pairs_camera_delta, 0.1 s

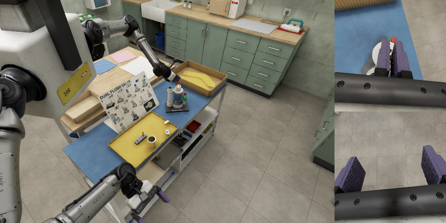R -39 347 632, 67 74 5, -58 56 -59, 94. L 73 -236 1310, 69 21 70, 46 61 -64, 7. Base. Camera 1012, 0 -72 -69

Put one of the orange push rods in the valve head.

R: position x=+0 y=+0 z=+0 rotation rx=-0.2 ry=+0.0 rz=+0.0 | L: position x=+0 y=+1 z=+1 grip=-6 | base forward=+0 left=+0 turn_left=+0.0
